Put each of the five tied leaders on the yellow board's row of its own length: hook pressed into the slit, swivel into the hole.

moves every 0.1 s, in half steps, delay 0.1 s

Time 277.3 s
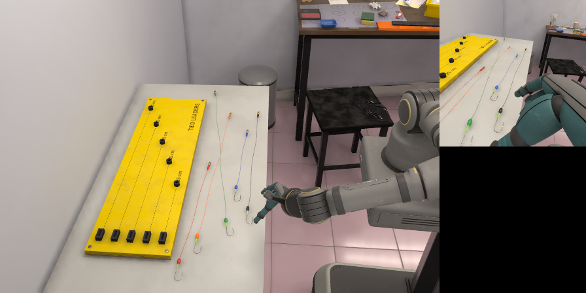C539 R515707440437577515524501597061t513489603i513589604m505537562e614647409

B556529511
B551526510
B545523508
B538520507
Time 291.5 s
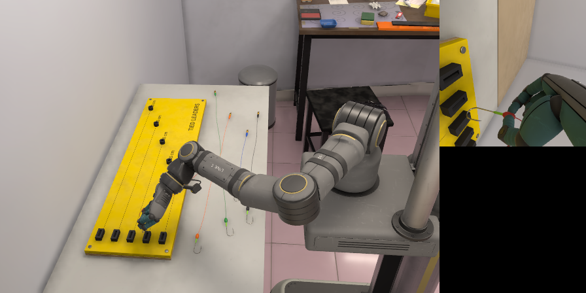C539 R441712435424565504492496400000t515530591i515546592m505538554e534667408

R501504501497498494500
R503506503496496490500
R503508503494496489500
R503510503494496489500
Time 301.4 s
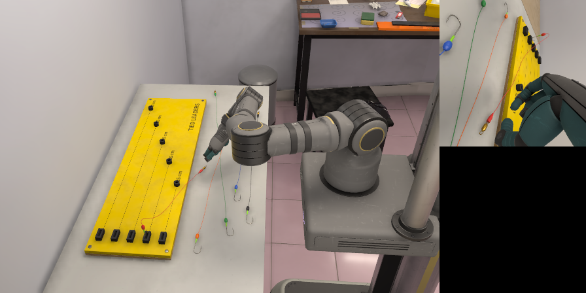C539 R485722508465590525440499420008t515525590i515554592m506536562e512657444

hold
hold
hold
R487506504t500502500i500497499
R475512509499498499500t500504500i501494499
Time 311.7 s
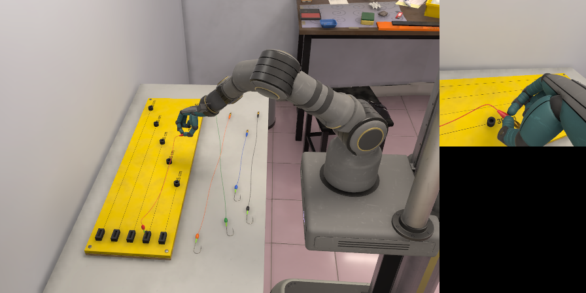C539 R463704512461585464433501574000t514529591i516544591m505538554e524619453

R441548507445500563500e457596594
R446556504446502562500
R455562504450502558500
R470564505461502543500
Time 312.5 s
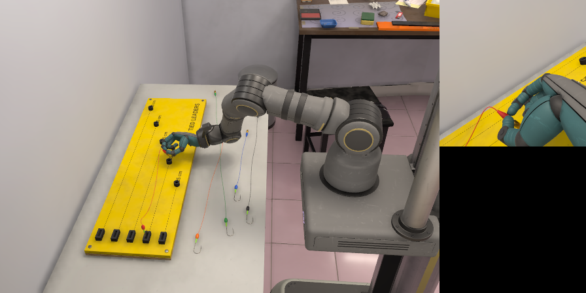C539 R448720513429527435433500574000t514529591i516544591m505538554e515649478

R500516500
R500514500
R501512501
R503512503
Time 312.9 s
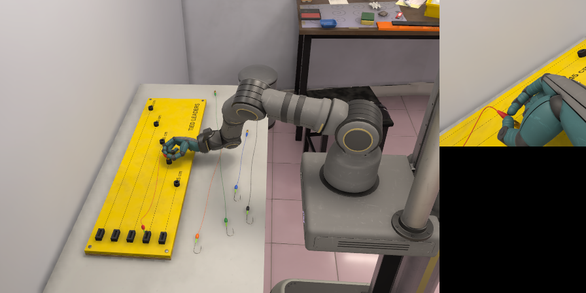C539 R448724512428526435433500574000t514529591i516544591m505538554e515652480

R506512506
R507510507
R509508508
R507508507
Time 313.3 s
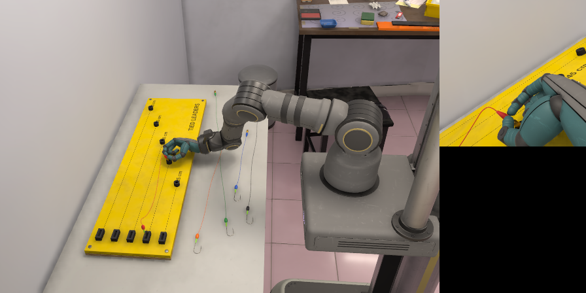C539 R448725513428525435433500574000t514529591i516544591m505538554e515653480

hold
hold
hold
hold
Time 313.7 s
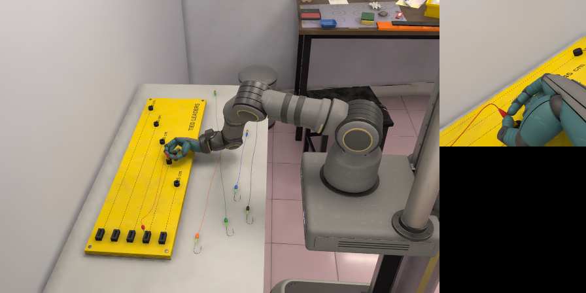C539 R449725514428526435433500574000t515529591i516543591m505538554e515654481

R499500501500500500500
hold
hold
hold
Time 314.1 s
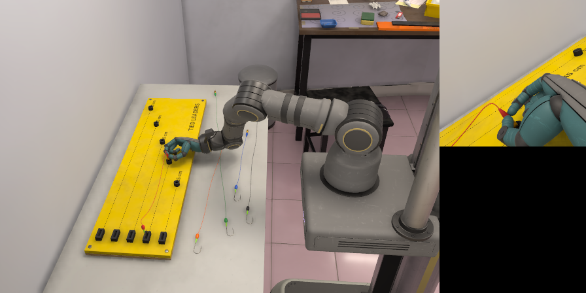C539 R449725514428526435433500574000t515529591i516543591m505538554e515654481

R500500500
Rt500505497i501497500
hold
hold
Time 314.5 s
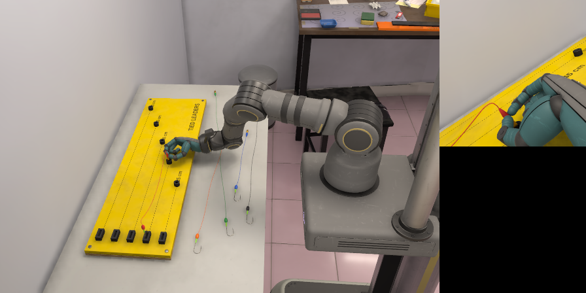C539 R449725514428526435433500574000t515529591i516543591m505538554e515654481

Ri500498499
R499502499t500502499i500499499
R500506497t500499500i500500499
Rt500498500i500501500
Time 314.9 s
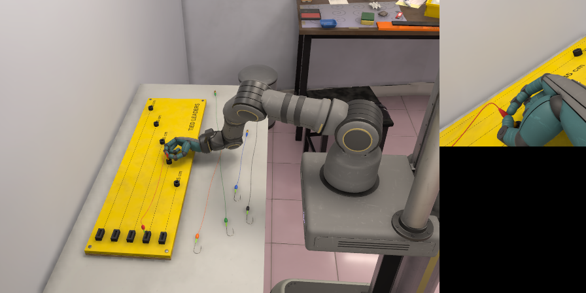C539 R449725514428526435433500574000t515529591i517544592m505538554e515654481

R501506499t500497500i500502500
Rt500497500i500503500
Rt500495500i500505500
Ri499508500m500499504
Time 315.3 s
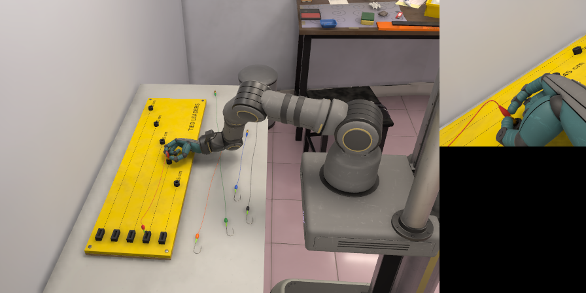C539 R449726514428526435433500574003t515526591i517546591m505538554e515654481

Rt499499500i498507500m500499506
Rm500499506
Rt500502500m500500504
Rm500500503
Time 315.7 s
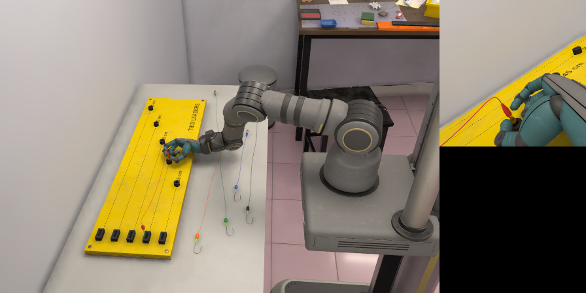C539 R449726514428526435433500574009t514524591i515553591m505536559e515654481

R500498500501500499500
R500496500508500489500
R500492500521500476500
R500490500535500461500
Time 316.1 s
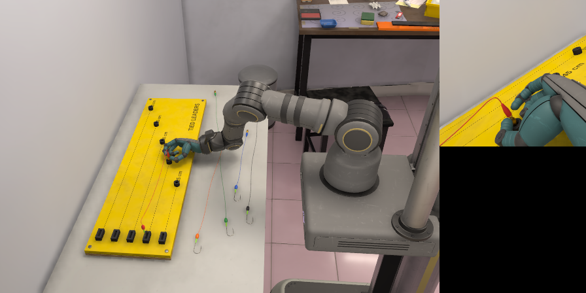C539 R449726514429528435433500574008t515525591i515554591m505536562e515653481

R499488499547500448500
R499486499554500441500
R499486499555500437500e500440408
R499486499555500437500e504452409
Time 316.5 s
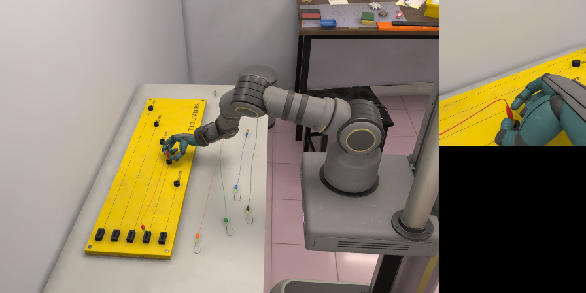C539 R449726514441559446433500574008t515525591i515554591m505536562e514643470

R499486499557500438500e507464415
R497486500551500444500e509474431
R497488500546500452500e509482447
R496490501530500468500
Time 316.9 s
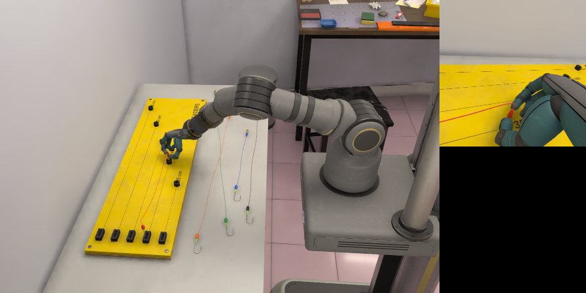C539 R450725514468590470433501574008t515525591i515554591m505536562e515636456

R497496500517500483500
R499498501
hold
hold
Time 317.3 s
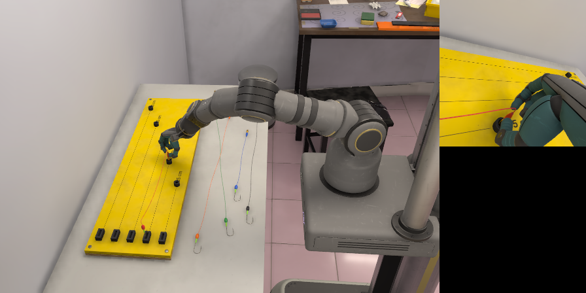C539 R450724515481597482433501574008t515525591i515554591m505536562e515635453

hold
R500498500501500501500
R499496501t500502500i500497500
Rt500504500i501495500
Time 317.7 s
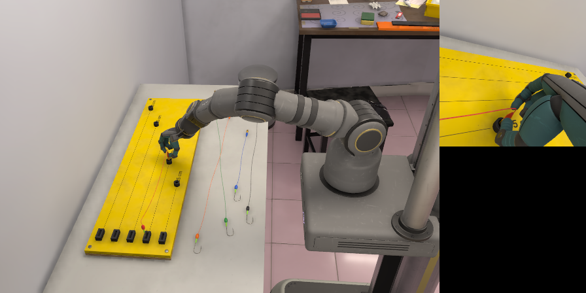C539 R450724515481597483433501574008t515525591i515554591m505536562e516635452

hold
Ri501495500
Rt500502500i500495500
Rt500502500i500495500
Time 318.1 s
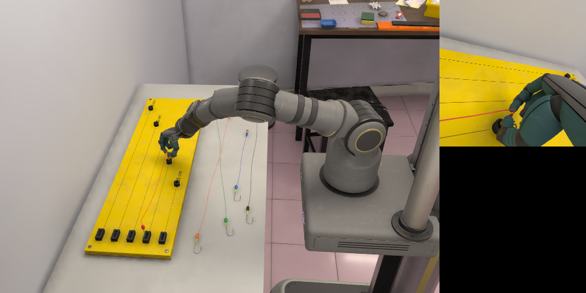C539 R450724515481597483433500574002t515529591i516549592m505536562e516635452

Rt499503500i500495500
Rt500504500
Rt500502498i500497498
Rt501509494i502492494m500500498
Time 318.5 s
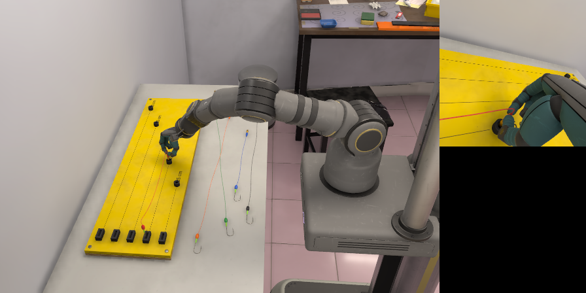C539 R450723515481597483433500574000t514530591i516545592m505536562e516635452

Rt502515490i503486489m500500497
Rt503516490i504485489
Rt503517489m500500497
R500506500i504484488m500500497
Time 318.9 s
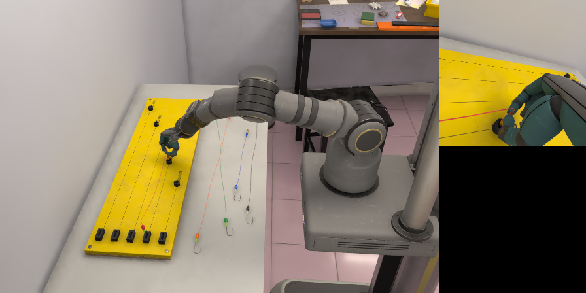C539 R450724515481597483433500574000t515530591i516545592m506536560e516635452

R501512501
R501518501t502516491i503486490m500500497
R500522500t503517490i504484489
R500524500m500500497
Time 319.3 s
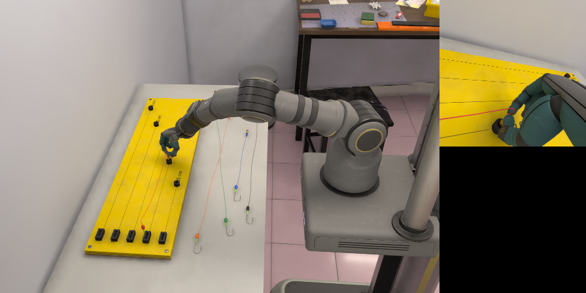C539 R450724515480597483433499574000t515530591i516545592m506536556e515635453

R499524499t502517490
R499524499m500501498
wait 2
R500512500t501510496i502492496
R500502500t500500501i500499500m500499501
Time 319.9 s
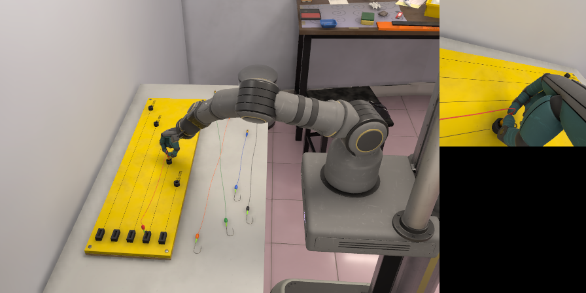C539 R450724515480597483433499574000t515529590i516544591m506537553e515635453

R500500500t500499500i500501500
R500498500t500498500i500502500
R501488501499500501500t500497500i500503500
R504472504496498504500t500497500i500503500
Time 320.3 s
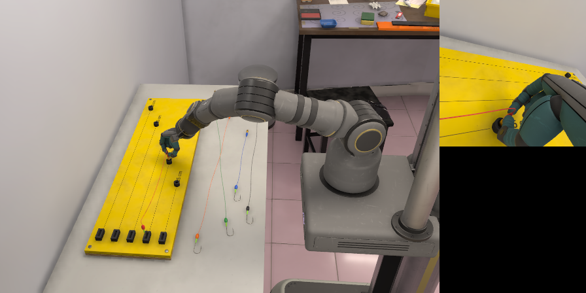C539 R450724515481597483433500574000t515528590i516545591m506536554e515635453

R514448511486494514500t500496500i499507500m500500503
R529428519472490526500t500498500m500500505e520454534
R551416527460488539500m500500505
R564416526453484546500m500500505
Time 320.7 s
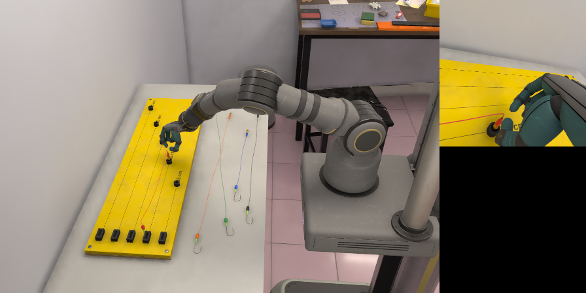C539 R452717516475594476431500573007t515525590i515551591m506536556e518630455

R569428500454480545500
R562442465463476536500m500500503
R551460416476474522500
R540474378487472510500e532452464
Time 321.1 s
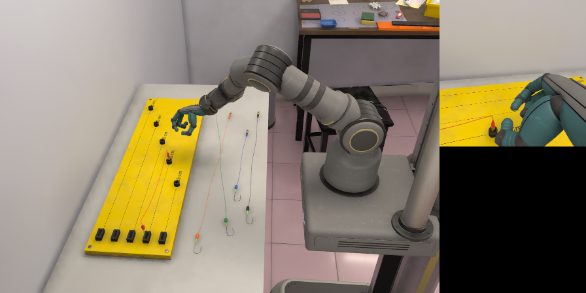C539 R462704516458576451424500565007t515525590i515553591m506536561e523622466

R532484354494470503500e537450444
R531494347497468500500e538454443
R531512349499468499500e530468448
R530534354500468497500e516486454
